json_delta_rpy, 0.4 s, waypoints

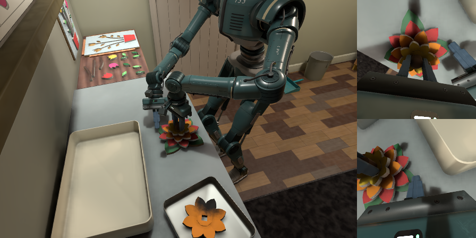R 555 143 27, 27 63 -72, 92 -39 1, 0. L 486 223 69, -1 0 -100, 26 -97 0, 29. Base. Camera 737 822 702, -28 -68 -68, -90 43 -5

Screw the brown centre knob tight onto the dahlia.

{"right": {"position": {"x": -0.7, "y": -0.7, "z": -4.9}, "rotation": {"roll": -0.5, "pitch": 0.4, "yaw": 0.0}}, "left": {"position": {"x": 0.8, "y": 0.3, "z": -0.1}, "rotation": {"roll": 0.0, "pitch": -0.7, "yaw": -49.1}, "grip": 0.23}, "base": {"forward": -0.1, "left": -0.1, "turn_left": 0.0}}
